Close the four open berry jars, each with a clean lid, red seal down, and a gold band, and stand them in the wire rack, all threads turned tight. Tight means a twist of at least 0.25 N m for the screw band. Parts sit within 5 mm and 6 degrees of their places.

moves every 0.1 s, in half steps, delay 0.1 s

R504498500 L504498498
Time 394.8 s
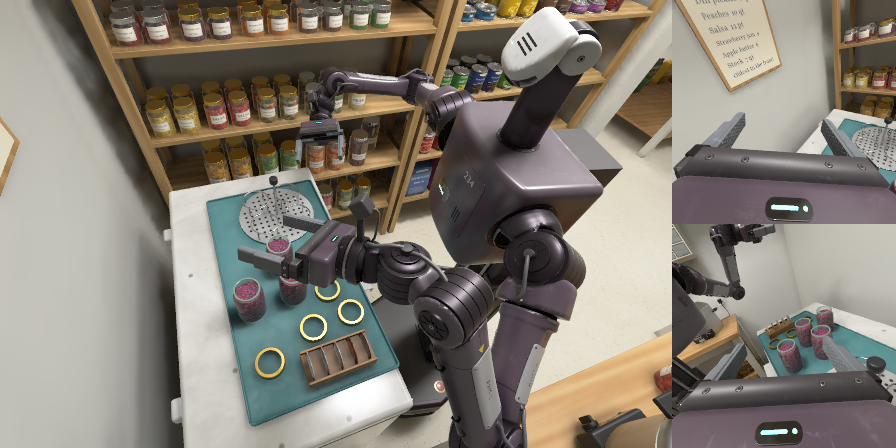C550 R497655433500521402403523505110e576637509 L478605327409517538541536584110e569652265

R504494500 L504494498
R504484498e496482500 L502484498e498486502
R502468498e496464500 L502470500e500472502
R504456500e496454500 L504456500e498460500
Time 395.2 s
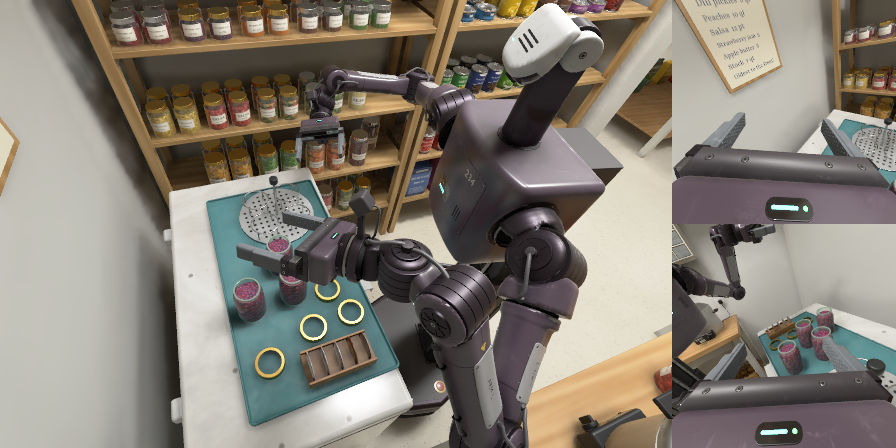C550 R497652433500521402403523505110e576636509 L478603327409517538541536584110e569650265

R504448500e498456500 L504448500e494452499
R504446500e498454500 L504446498e494450499
R504454500e496452500 L504454498e498456500
R504456498e496452500 L504458498e500460500
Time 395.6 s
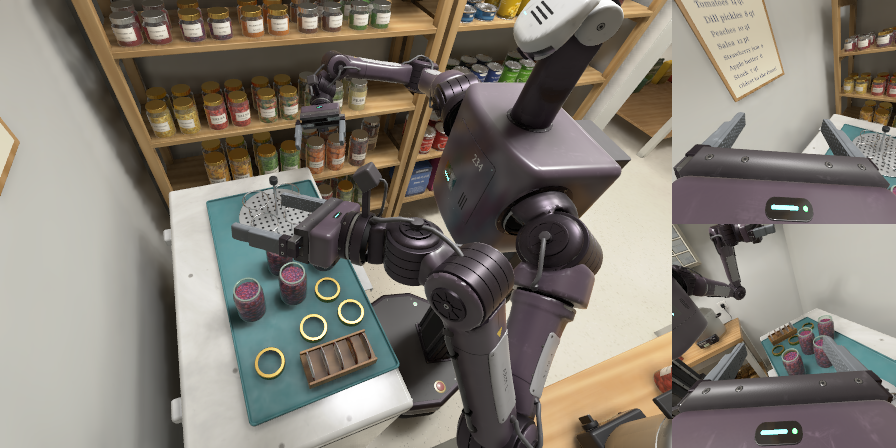C550 R497641433500521402403523505110e576627509 L478592327409517538541536584110e568640265

R502456498e496454500 L502456500e498458500
R504458500e498456500 L502456500e498460500
R504458500e498456500 L504458498e500462502
R504456500e496454500 L504458498e500462502
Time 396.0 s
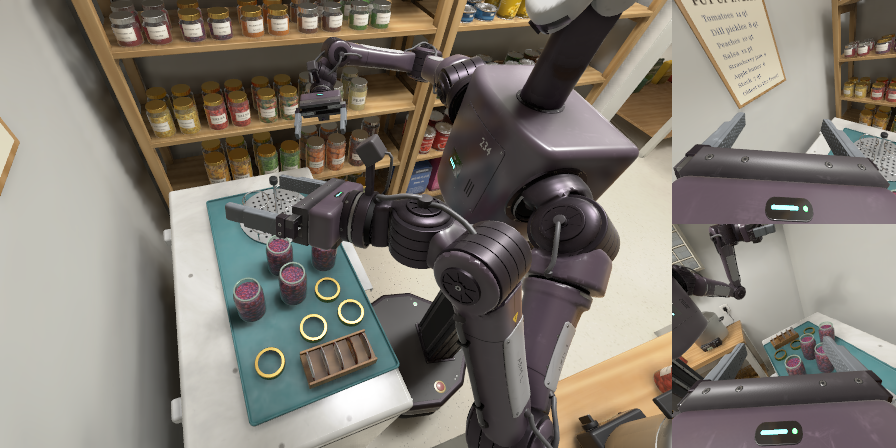C550 R497632433500521402403523505110e576617509 L478582327409517538541536584110e568630265

R504462498e496452502 L504464500e504466502
R504476498e498458502 L504476500e508476503
R504490500
hold
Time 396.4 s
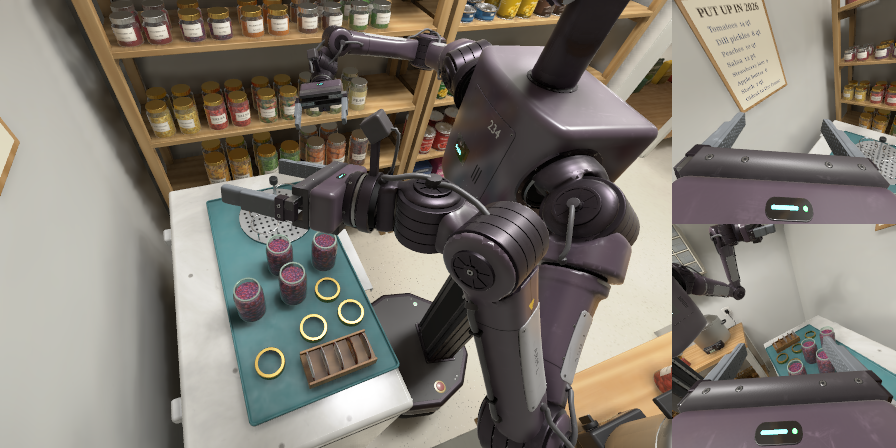C550 R497626433500521402403523505110e576608509 L478576327409517538541536584110e569622265

L502498498
hold
hold
B500500501
B500498506
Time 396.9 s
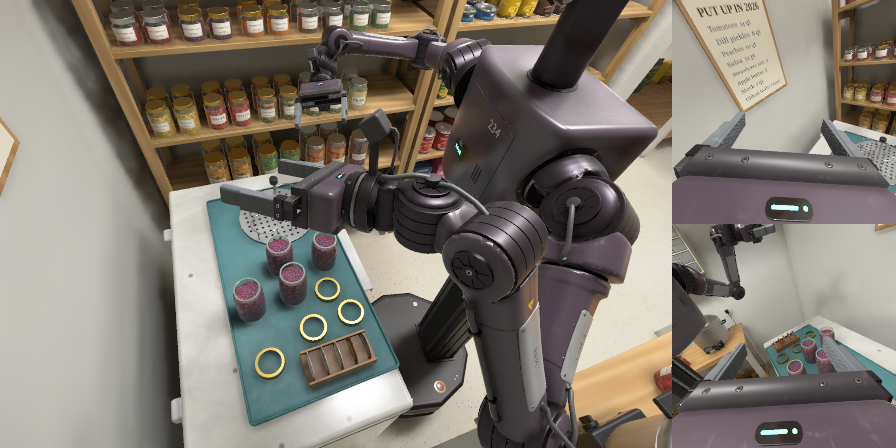C550 R497626433500521402403523505110e576607509 L478576327409517538541536584110e569622265

B499496514
B498493524
B498491534
B498489543
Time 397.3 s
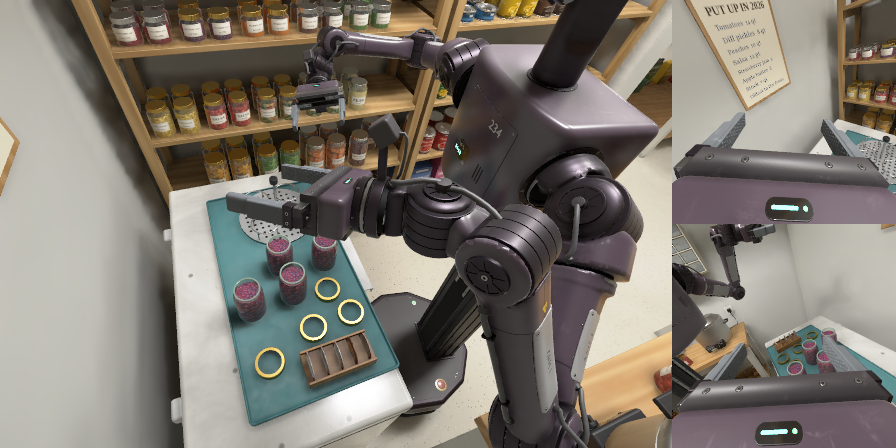C550 R495626430504521402403523501110e571608509 L481576324407517534538536585110e574622266

B497486551
R502498498 B497484558
B497483564
B496481569
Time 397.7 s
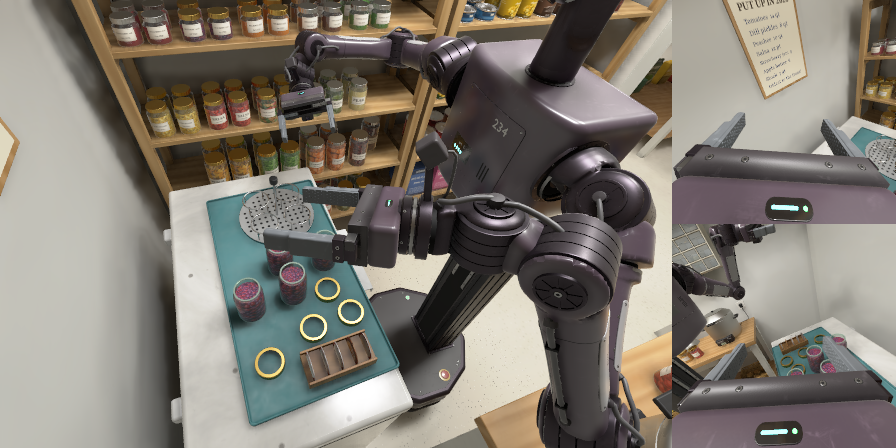C550 R490626419519521404404523486110e552607508 L492576311403517519524536590110e593622268

B496480574
B496479577
B497479578
B496478579
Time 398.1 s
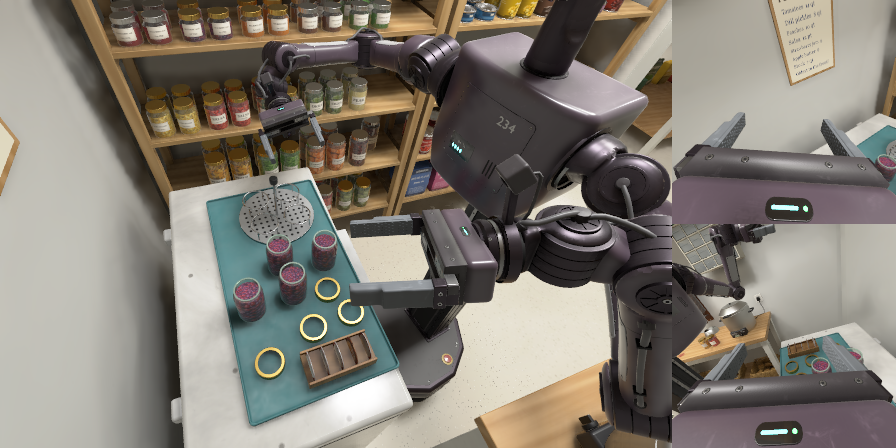C550 R485626401540521411409523464110e526607502 L511576296401517497504536593110e619622277

B496479578
B496479576
B497480573
B497481569
